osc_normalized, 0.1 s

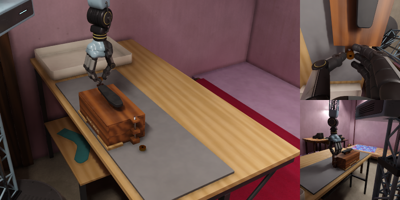R 389 342 168, -4 -4 -100, -74 -67 6, 22, tips 0 -22 175, 30 14 177, 0 23 179, -30 15 177. Camera 889 -1025 891, -16 85 -51, 98 20 2

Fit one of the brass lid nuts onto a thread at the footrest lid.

[0.008, -0.005, -0.005, 0.000, 0.000, 0.000, 0.91, 0.000, 0.000, 0.000, 0.000, 0.000, 0.000, 0.000, 0.000, 0.000, 0.000, 0.000, 0.000]
